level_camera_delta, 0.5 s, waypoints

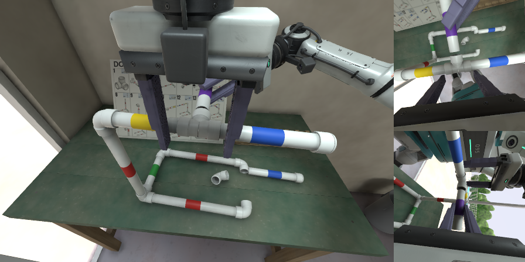R 24 171 298, -82 24 -52, -27 -96 -2, 26. L -2 182 160, 1 100 0, 99 -1 -16, 88. Base. Head -10 44. Camera 535, 0 69 72, 100 0 0

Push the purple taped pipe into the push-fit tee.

R500503479500500500474 L502501506500500501500 B500500500
